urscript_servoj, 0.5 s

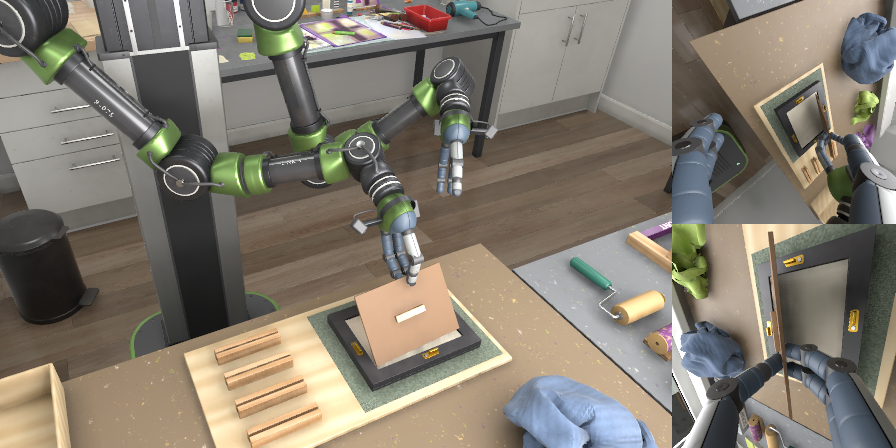R joints -65 35 68 -63 -66 -114, 509 330 135, 52 5 -85, -85 -8 -52, 0, tips 0 -7 144, 12 7 146, -12 7 146. L joints 70 6 124 79 -106 128, 365 490 204, 48 -22 -85, 77 -36 53, 126, tips 0 75 145, 12 -74 147, -12 -74 147. Torso joints 550. Base. Camera 1157 -65 809, -75 29 -60, 35 94 1
servoj([-1.1287, 0.6113, 1.1931, -1.0953, -1.1585, -1.9925]) # right
rq_move(255) # right
set_thumb([0.000, -0.007, 0.144]) # right
set_index([0.012, 0.007, 0.146]) # right
set_middle([-0.012, 0.007, 0.146]) # right
servoj([1.2276, 0.1101, 2.1719, 1.3824, -1.8420, 2.2380]) # left
rq_move(0) # left
set_thumb([0.000, 0.075, 0.145]) # left
set_index([0.012, -0.074, 0.147]) # left
set_middle([-0.012, -0.074, 0.147]) # left
set_torso([0.550])
set_base([0.000, 0.000, 0.0000])

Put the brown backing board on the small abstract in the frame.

servoj([-1.1415, 0.6710, 1.0565, -1.1704, -1.1758, -1.9301]) # right
set_thumb([0.000, 0.016, 0.129]) # right
set_index([0.012, -0.013, 0.135]) # right
set_middle([-0.012, -0.011, 0.136]) # right
set_base([0.000, 0.000, 0.0001])
